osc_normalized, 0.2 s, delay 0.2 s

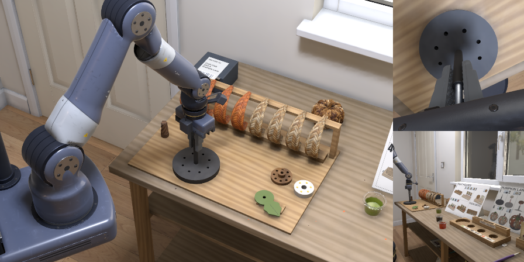R 468 114 838, 0 0 -100, 35 -94 0, 14. Base. Camera -55 -1100 2115, 29 67 -68, 91 -41 -2

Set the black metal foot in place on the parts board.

[0.000, 0.000, 0.000, 0.000, 0.000, 0.000, 0.20, 0.000, 0.000, 0.000]
